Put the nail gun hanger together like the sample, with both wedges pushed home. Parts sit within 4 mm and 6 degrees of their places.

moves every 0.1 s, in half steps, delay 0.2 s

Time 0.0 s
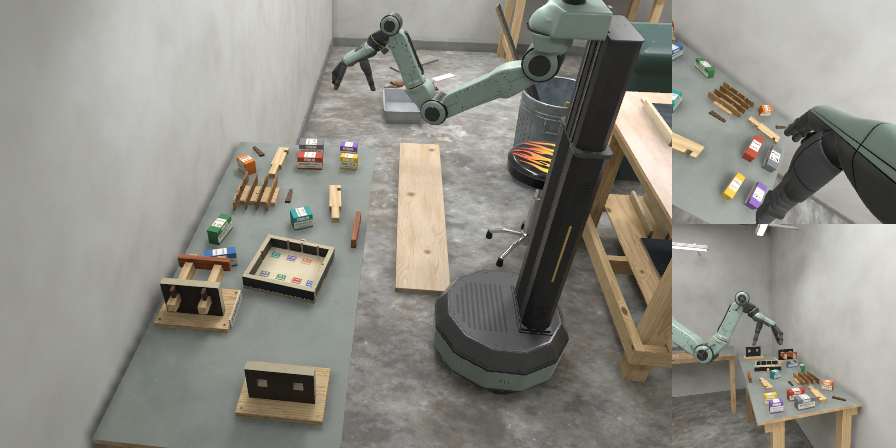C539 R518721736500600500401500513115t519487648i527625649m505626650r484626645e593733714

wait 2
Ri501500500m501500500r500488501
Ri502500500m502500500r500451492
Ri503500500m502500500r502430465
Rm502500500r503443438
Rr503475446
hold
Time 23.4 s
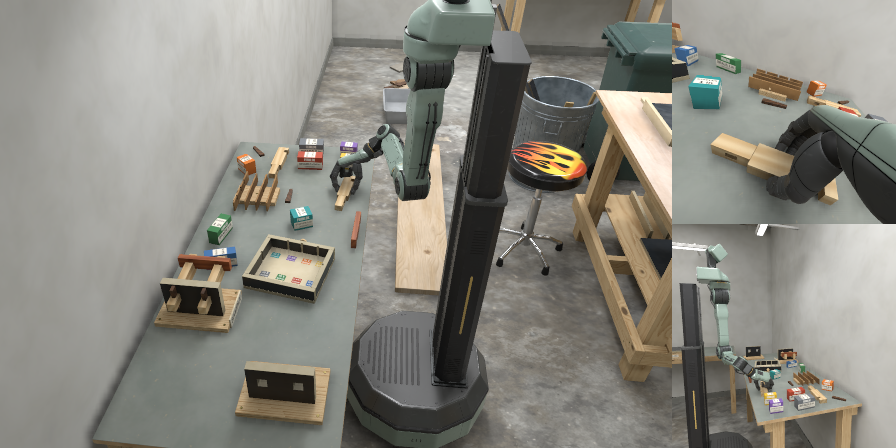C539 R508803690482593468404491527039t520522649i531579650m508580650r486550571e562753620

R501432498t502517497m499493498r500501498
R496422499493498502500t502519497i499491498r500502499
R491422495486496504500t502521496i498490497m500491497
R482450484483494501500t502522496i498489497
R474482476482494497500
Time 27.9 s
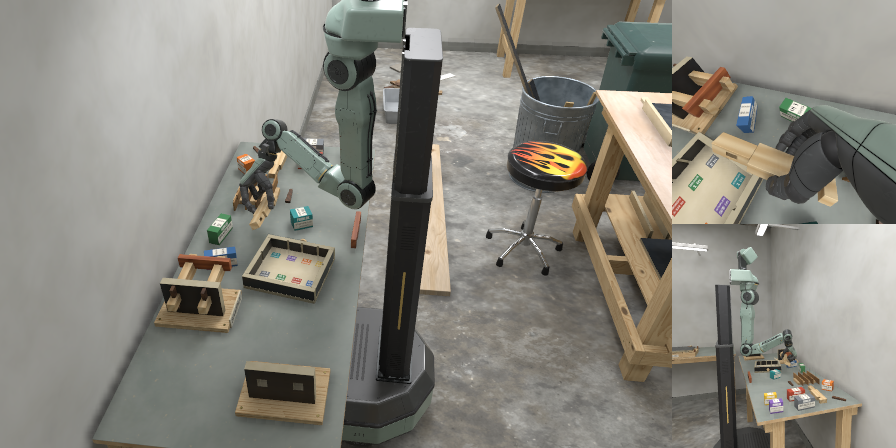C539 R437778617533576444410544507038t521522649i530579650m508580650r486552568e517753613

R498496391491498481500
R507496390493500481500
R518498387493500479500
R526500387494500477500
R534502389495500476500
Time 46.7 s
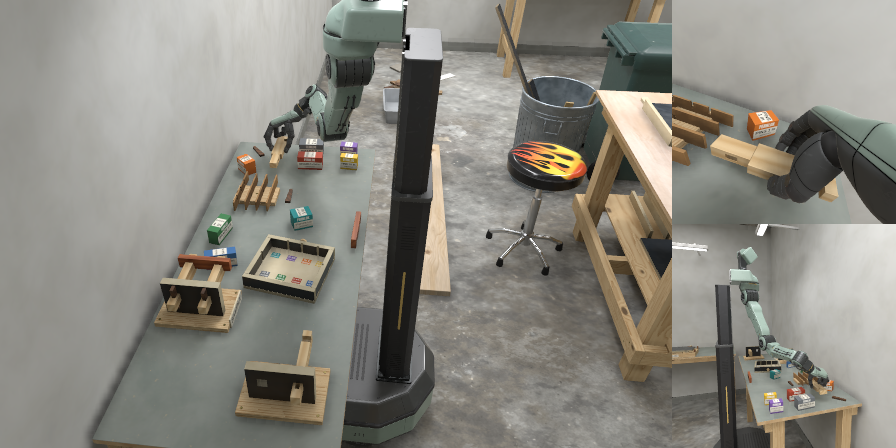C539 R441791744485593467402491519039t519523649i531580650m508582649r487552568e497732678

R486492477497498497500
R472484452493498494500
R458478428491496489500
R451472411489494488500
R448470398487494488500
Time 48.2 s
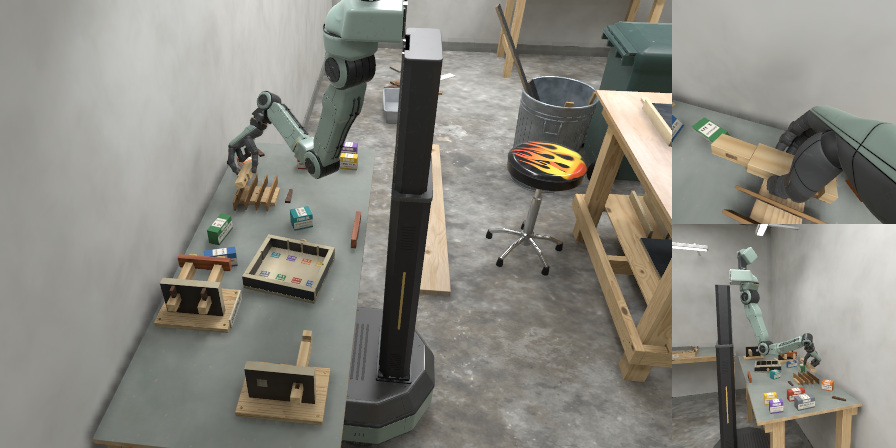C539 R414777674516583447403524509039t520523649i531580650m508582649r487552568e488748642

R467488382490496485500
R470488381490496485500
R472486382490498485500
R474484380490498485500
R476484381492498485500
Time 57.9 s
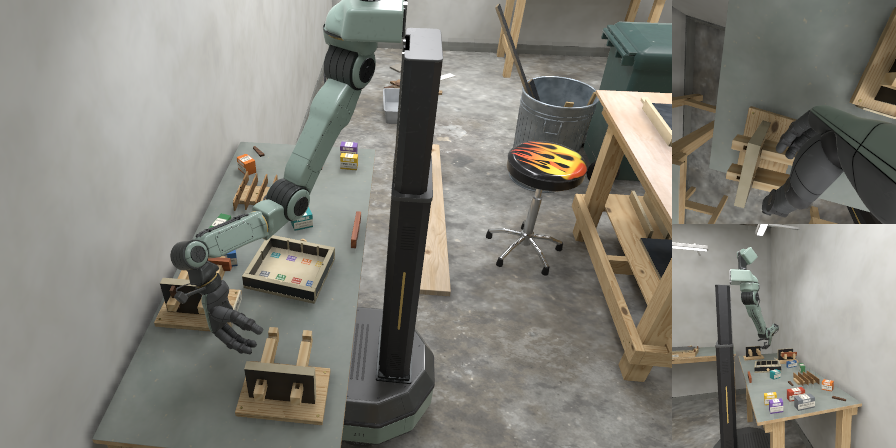C539 R447771475582539457466592519065t516498649i530586652m507579648r486552568e467727564

Rt503493499i494529496m501486455r500499506
Rt502495499i494517496m501496470r500499507
Ri497507498
Ri498502499m500499494r500498504
hold
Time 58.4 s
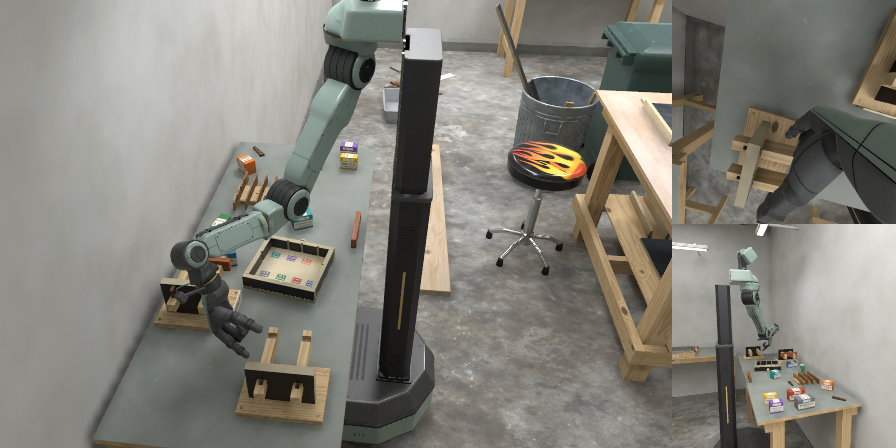C539 R447771474582539457466592519082t520488647i521624649m507553593r487550577e467727564

hold
hold
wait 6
R499498504t500502501i500498501
R488492521497504503500t500509502i500490502
R473484544495510509500t500512501i500487501
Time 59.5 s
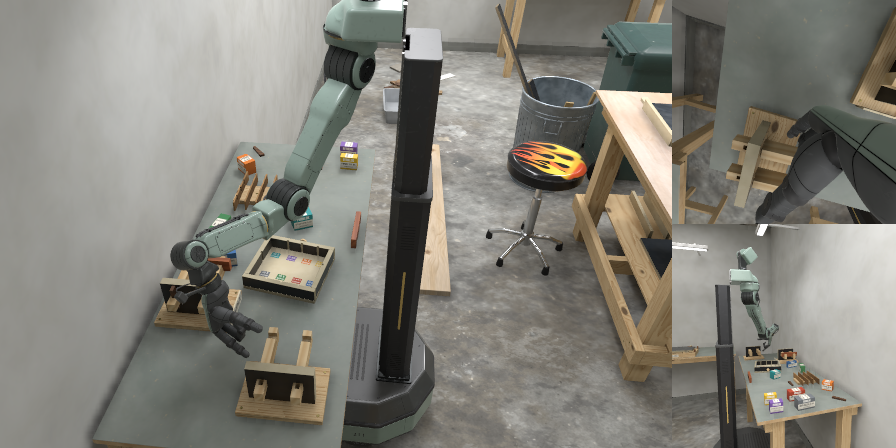C539 R447771475582539457466592519082t520487647i520625648m507553589r487548580e467727564

R463478564494514515500t500513500i500487500
R457474577493516517500t500510500i500490500
R455474585493520517500t499509500i499490500
R452472592493522519500t500509499i500490494
R452472601493522519500t500510493i500490487
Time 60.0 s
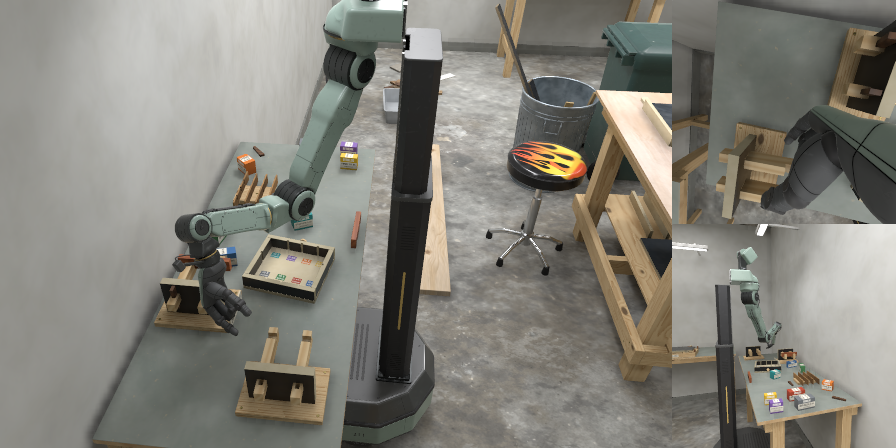C539 R435764494566547442455587519052t519507649i520602650m507553589r487548580e471738579

R454474608493524519500t501511486i502491484
R457480612494526519500t502509483i502492487
R462488618497528516500t502508487i502491493
R466498619501528513500t501508493i501491498
R468506618503526511500t500504498i500497500
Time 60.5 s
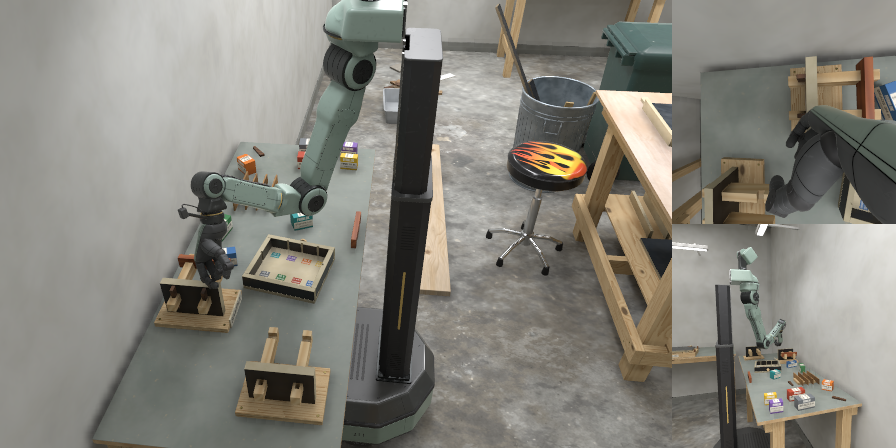C539 R423759521543553427447580526029t522522631i522587631m507553589r487548580e481747598

R472510619505526510500t500504499i500497500
R476514620507526506500t501500500
R480518621509526505500t500502500
R482520620510528503500t500502500
R484520620510528503500t500502499i500497499r500500499
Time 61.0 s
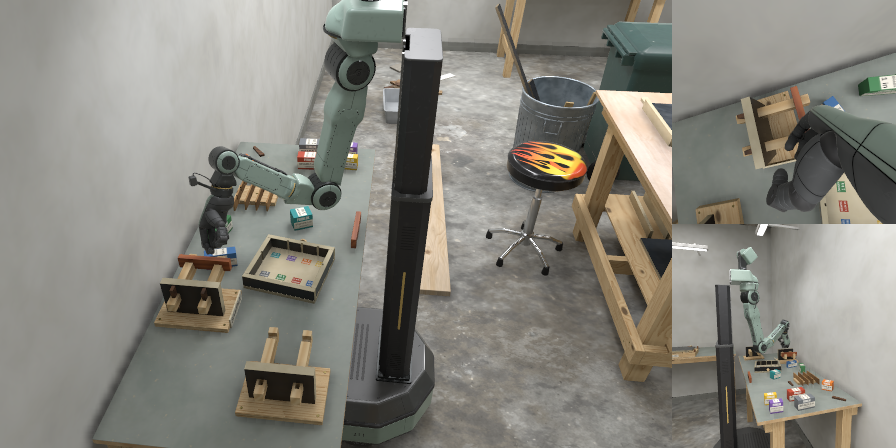C539 R414762554519559421449574543021t522527629i523582631m507553589r487548580e492751611

R486520621512528501500t500501500i500499500r500501500
R488520621513528499500r500501500
R490520620513528499500t500502500i500501500r500500501
R493518619513530499500
R495518619513530498500t500501500
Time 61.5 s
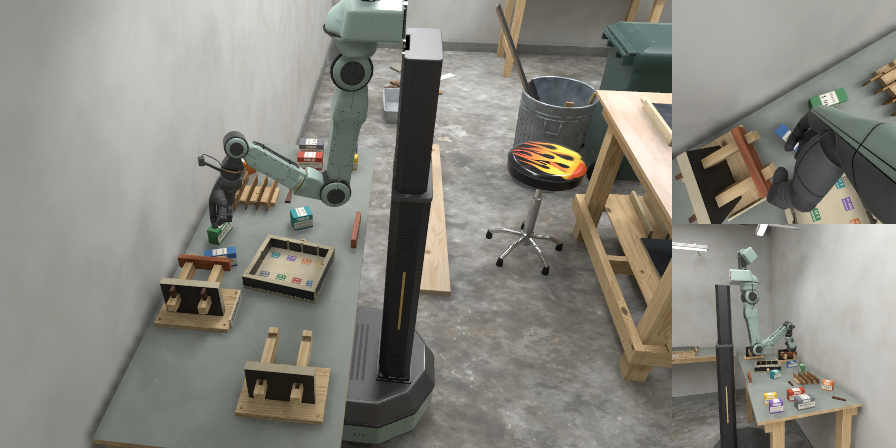C539 R409767587498566425462569562018t522530629i523581630m507553589r487549580e500753616

R496518622513530498500
R496516622513530498500
R498516620514530496500
R500516621516530496500
R502514621516530496500
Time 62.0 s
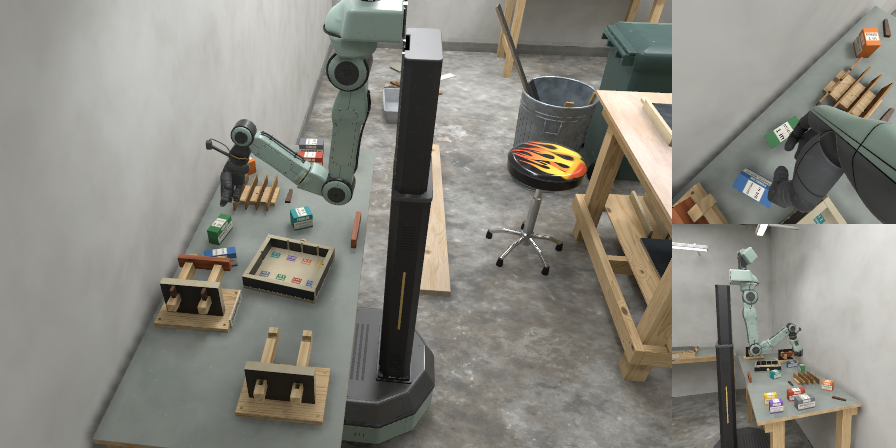C539 R408772624478575437485561578017t522531629i523581630m507553589r487548580e502753618

R503512620514532496500
R503512620514532496500
R504512622516530494500
R506510623516530494500
R509510621516530494500
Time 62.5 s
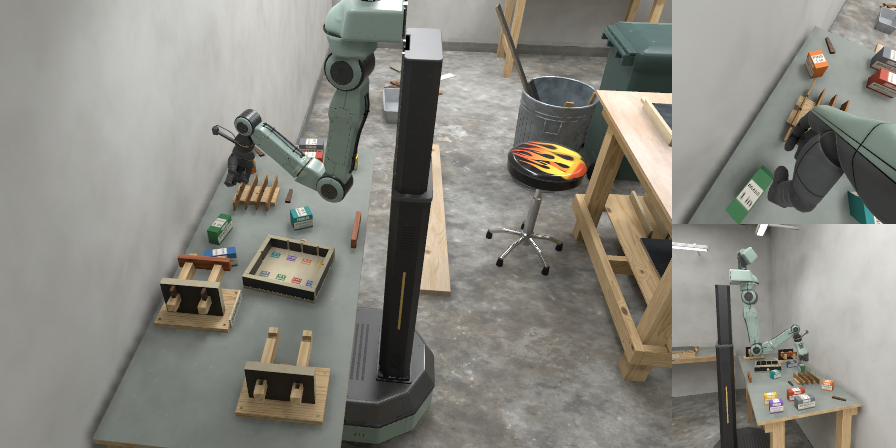C539 R408775654467581453508553585017t522531629i523581630m507553589r487548580e498752622

R509510619516530494500
R511510620516530494500
R511510620516530494500
R511512620516532494500
R511512620516532494500
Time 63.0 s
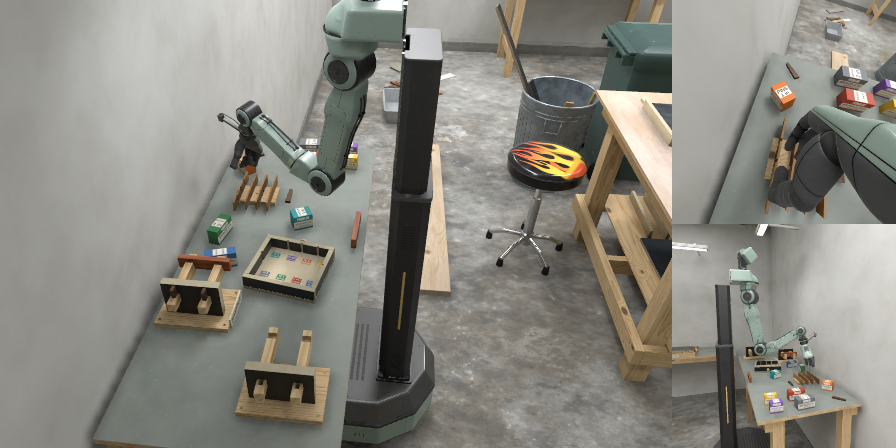C539 R411778688460588474534541585017t522531629i523581630m507553589r487548580e491751630

R513512620514530494500
R514514618515530492500
R516518619517530492500
R516522617517530492500
R516524617517532492500
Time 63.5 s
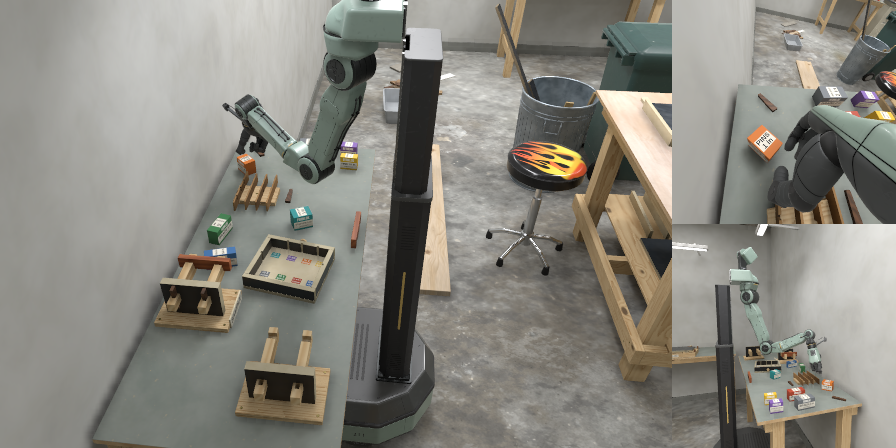C539 R414782722462592497559527576017t522531629i523581630m507553589r487548580e482746642

R514526610517532492500
R513528598515528490500
R510528588513526489500
R507528575513524491500
R506532560512522493500
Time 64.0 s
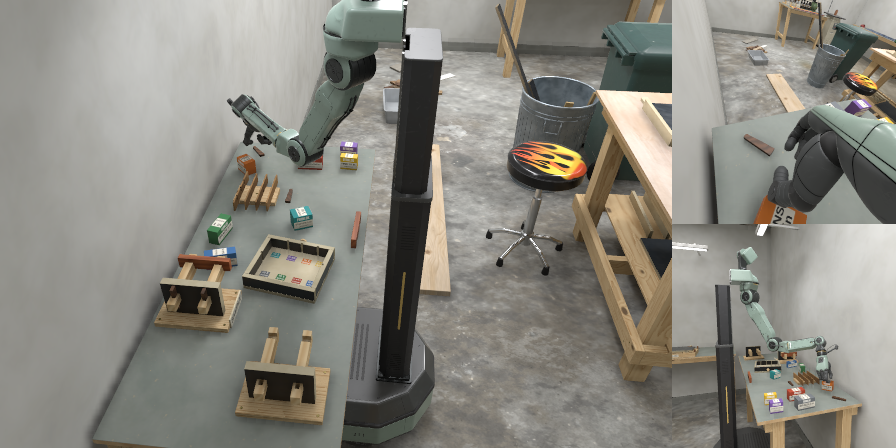C539 R418790751471594518580513559017t522531629i523581630m507553589r487548580e472737657

R503538538510514495500
R500542515505506497500
R499534502
hold
hold
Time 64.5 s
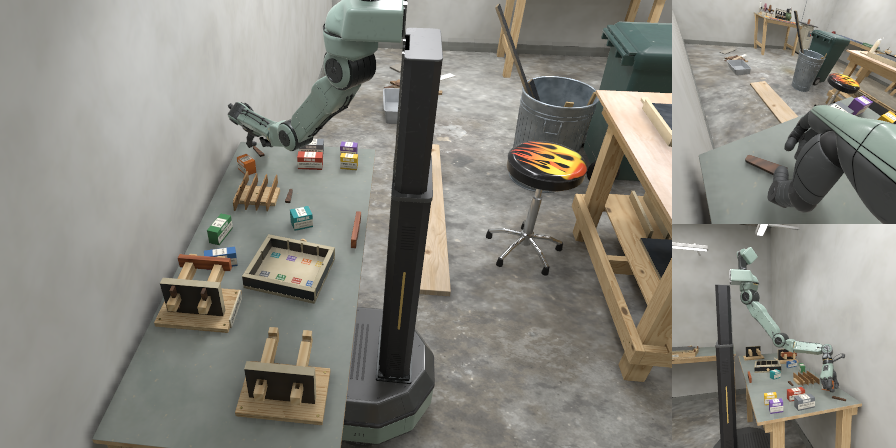C539 R419799760477594526586507551017t522531629i523581630m507553589r487548580e466730664

hold
hold
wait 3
R501504498
R501520498
R503538497
